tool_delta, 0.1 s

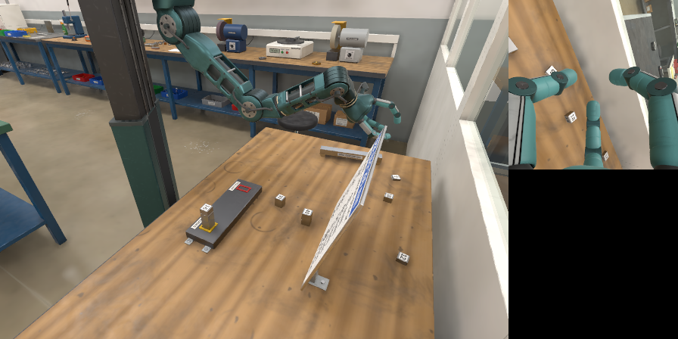R 408 351 767, 84 51 -17, 8 -43 -90, 44, tips 0 -31 152, 26 15 152, -26 15 152. Base. Camera 540, -1 55 84, 100 1 0

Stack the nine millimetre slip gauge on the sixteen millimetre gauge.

R484491511500500500499t500499500i500500499m499500500 B500500500
